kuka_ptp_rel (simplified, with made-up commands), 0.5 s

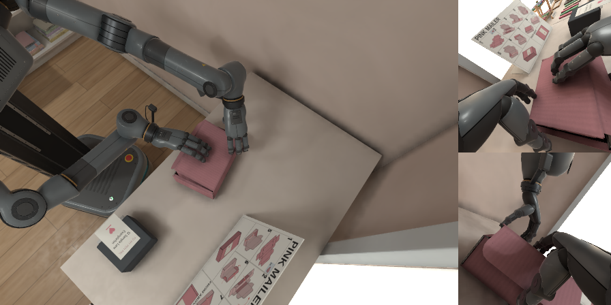R joints 42 19 -77 82 -31 -74 102, 616 48 73, 60 -5 -80, 80 -8 60, 95, tips 17 -8 122, 29 103 124, 6 103 124, -18 103 121. L joints 60 19 -28 45 63 -71 -45, 724 116 91, -3 8 -100, -45 89 8, 83, tips 17 3 124, 28 -97 125, 6 -96 125, -17 -96 121. Torso joints 615. Base. Camera 805 -254 878, -9 37 -92, 97 25 1

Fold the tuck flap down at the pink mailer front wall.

R: PTP_REL {A1 1.24, A2 1.05, A3 0.37, A4 2.86, A5 1.81, A6 -1.55, A7 -1.64}
R: GRIP(80.5)
R: SET_thumb({thumb_x 0.2, thumb_y -1.0, thumb_z -0.5})
L: PTP_REL {A1 0.00, A2 0.05, A3 0.03, A4 0.14, A5 -0.02, A6 -0.09, A7 0.08}
L: GRIP(78.7)
